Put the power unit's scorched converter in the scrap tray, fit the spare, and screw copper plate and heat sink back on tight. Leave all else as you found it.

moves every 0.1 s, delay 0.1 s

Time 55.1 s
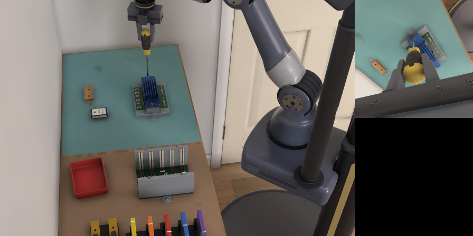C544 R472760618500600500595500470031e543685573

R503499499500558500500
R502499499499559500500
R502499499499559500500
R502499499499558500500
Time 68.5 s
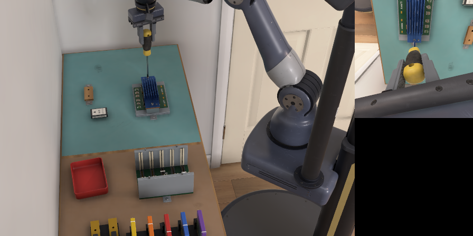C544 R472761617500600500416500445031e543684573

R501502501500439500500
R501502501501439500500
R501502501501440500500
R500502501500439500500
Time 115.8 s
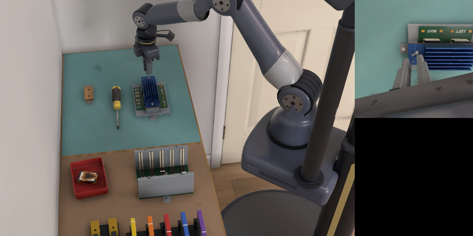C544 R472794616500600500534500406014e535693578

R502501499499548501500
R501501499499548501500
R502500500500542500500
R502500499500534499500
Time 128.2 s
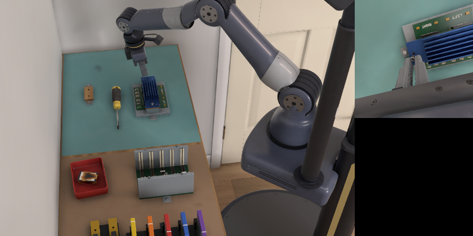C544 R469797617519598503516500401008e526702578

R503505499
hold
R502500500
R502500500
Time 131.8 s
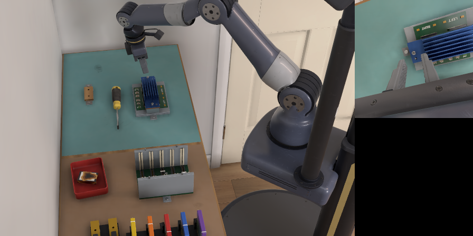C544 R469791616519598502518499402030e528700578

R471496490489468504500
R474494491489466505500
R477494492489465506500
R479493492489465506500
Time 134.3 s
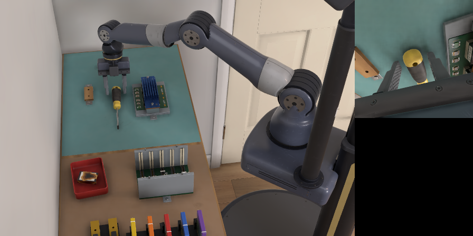C544 R443811604502597476599500512052e514725582

R501502499
hold
R501500500
hold
R501500500500500500460
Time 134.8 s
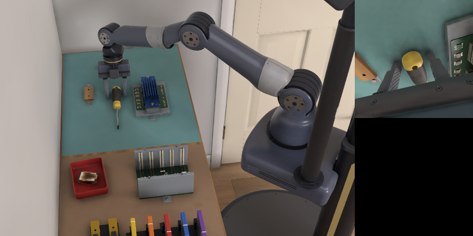C544 R443812603503597476599500512052e514726582

R501500500500500500460
R500500500500500501460
R500500500500500501462
hold
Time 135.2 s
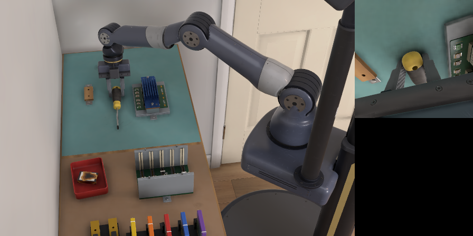C544 R443812604503597476599500512033e514726582

hold
R500495500501500501500
R501472502507500501500
R503446504514501501500
R504433505519501502500
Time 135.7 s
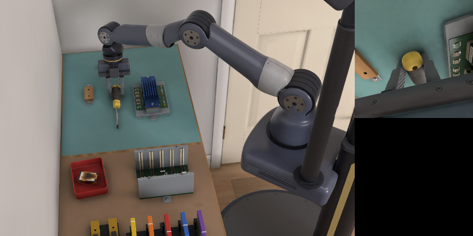C544 R443808604502598481599500512033e515722580

R506433506520501502500
R507433508522501501500
R510434510523501501500
R514433512527501502500
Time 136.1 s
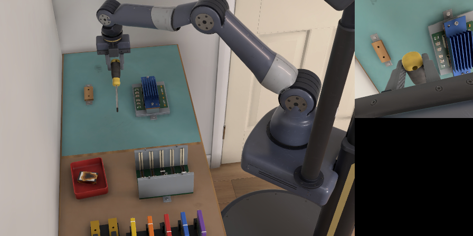C544 R445779607500599511599499510033e522702570

R519434515530501503500
R526441519533501503500
R533447524537502504500
R539463526539502504500
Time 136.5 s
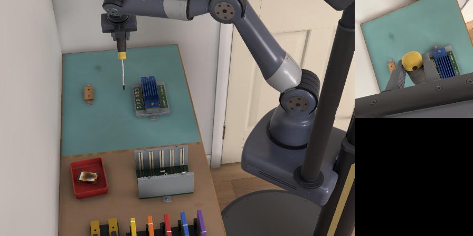C544 R452751613497585553600498508033e535686559

R545479527540502504500
R547497528539502503500
R547511526537501503500
R539530521532500503500
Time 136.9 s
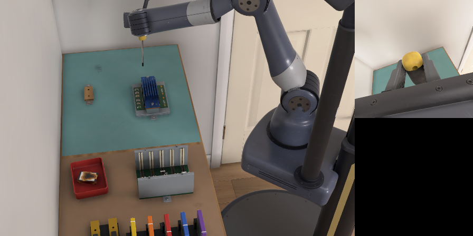C544 R470741624496541591600499505033e547677554

R530546515524500503500
R517553509514500502500
R509551505507500501500
R504537502
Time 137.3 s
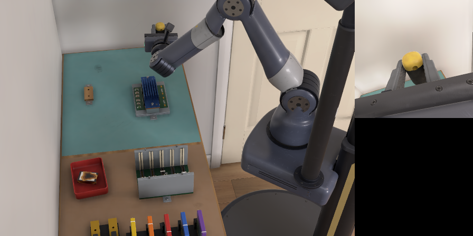C544 R483758631494506600600500506033e536685559

R502522500
R501509500
R501504500
hold
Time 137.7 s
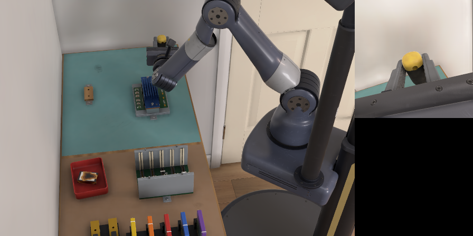C544 R484768631494503600600500506033e528692561

hold
R501505503487500499500
R501507504475500498500
R502508503468500497500
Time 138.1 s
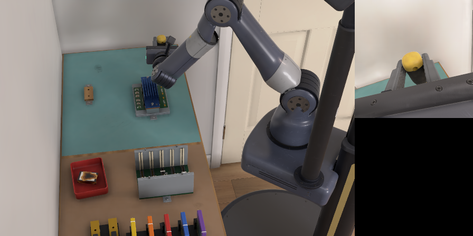C544 R484769631494514599600501506033e530691560

R502509501467500496500
R502509500467500496500
R502509500466499496500
R502509500466499496500
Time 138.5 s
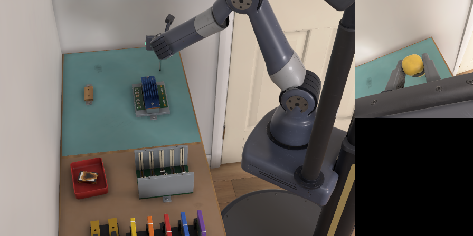C544 R484771631495556583600502505033e544680560

R502509499466499496500
R502509498465499495500
R502508498465499495500
R501506503467499496500
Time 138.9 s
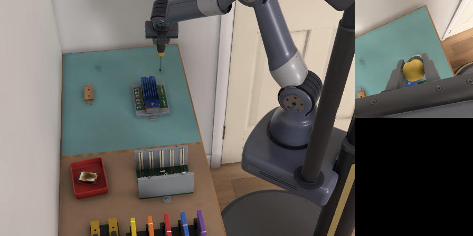C544 R484772631496588548600501505033e550678566

R501503510469499496500
R500502519472499497500
R500501523477499498500
R500502516486499499500
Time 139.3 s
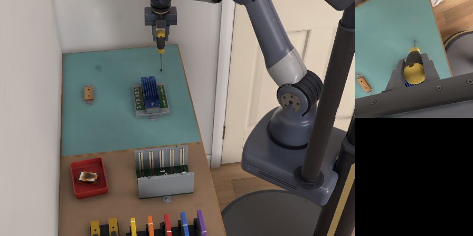C544 R484772637499600508600501505032e547684578

hold
hold
hold
R499483499500500500500
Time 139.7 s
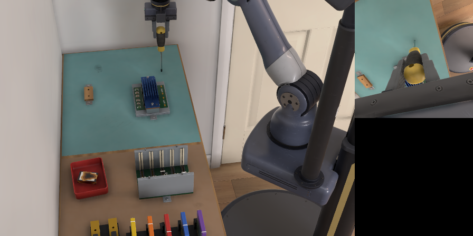C544 R484772639500600500600500506031e545689585

R498464496500501500500
R494451487
R490453477500501500500
R483465466500502500500
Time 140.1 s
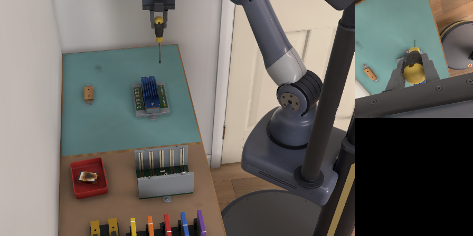C544 R482758636500600500600500504031e546687582

R479481458
R481494460500502500500
R485500468
R492502483499501501500
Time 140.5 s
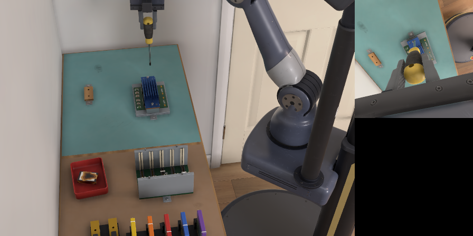C544 R473751620500600501600500501031e545684574

hold
hold
hold
hold
R502509501
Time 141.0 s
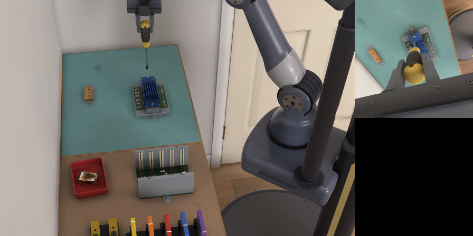C544 R471751617500600500600500501031e544684572

R502518502
R502519503
R502515502
R502511501
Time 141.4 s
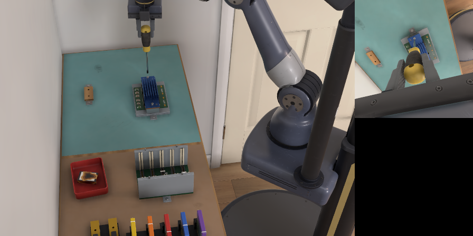C544 R471757618500600500600500501031e543684573

R501507500
R501503500
hold
hold
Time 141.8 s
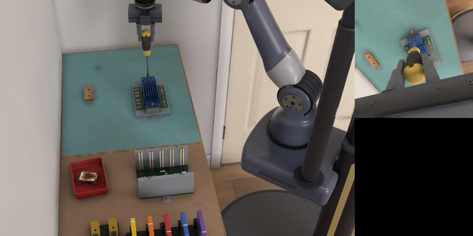C544 R471761618499600500600501501031e543685574

R502502500500525500500
R502502500500550499500
R503503500500560499500
R503503500500560500500
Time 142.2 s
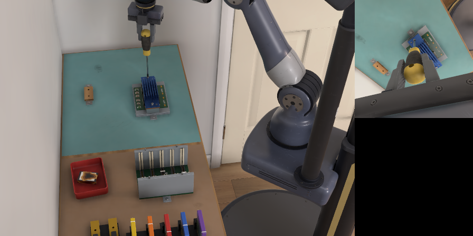C544 R472761618500600500594500466031e543685574

R503503500500560500500
R502503500499561499500
R502503499499560499500
R502503499500561500500
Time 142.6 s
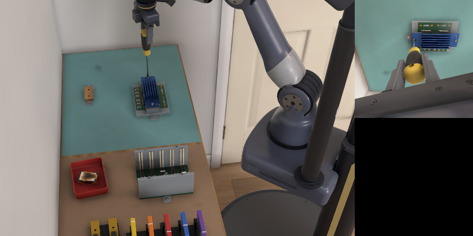C544 R472761618500600500533500406031e543684573

R502503498500561500500
R502503499500560500500
R501503499499561500500
R501502499499560499500
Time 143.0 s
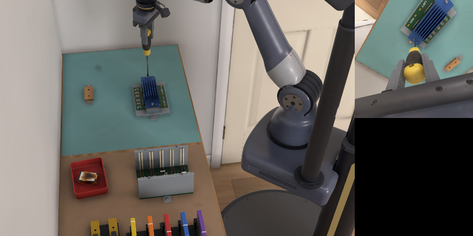C544 R473761617499600500447500415031e544684573

R500502499500560499500
R500502498500560499500
R500502499500559500500
R500502499500560500500
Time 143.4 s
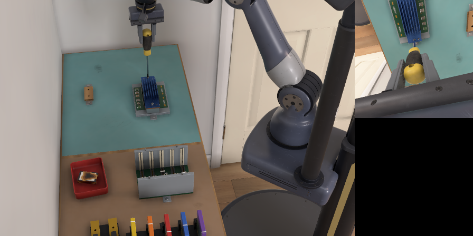C544 R472761616500600500401500489031e544684573

R500502500499560500500
R500502500499560500500
R500502500499559500500
R499502500500561499500
